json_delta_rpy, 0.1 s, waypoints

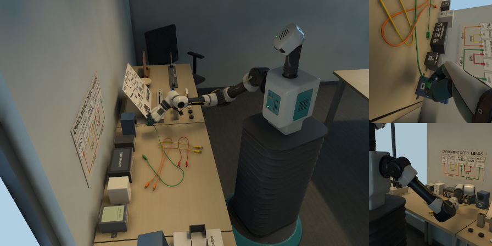R 568 -507 82, 51 -51 -70, 70 72 -2, 5, tips 15 33 124, 16 60 126, 7 44 66, -10 41 59, -21 40 53. Base. Camera 956 831 1048, -35 -74 -58, -90 43 -1

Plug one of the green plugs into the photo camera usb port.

{"arm": {"position": {"x": 0.0, "y": 1.2, "z": 0.6}, "rotation": {"roll": 0.1, "pitch": -0.2, "yaw": -0.6}, "grip": 0.00, "thumb": {"thumb_x": 0.5, "thumb_y": 6.1, "thumb_z": -1.7}, "index": {"index_x": 1.2, "index_y": -6.8, "index_z": -2.0}, "middle": {"middle_x": -0.1, "middle_y": -0.1, "middle_z": -0.4}, "ring": {"ring_x": -0.2, "ring_y": 0.3, "ring_z": -0.9}, "little": {"little_x": 0.4, "little_y": 0.2, "little_z": -0.5}}, "base": {"forward": -1.7, "left": -29.3, "turn_left": -1.5}}
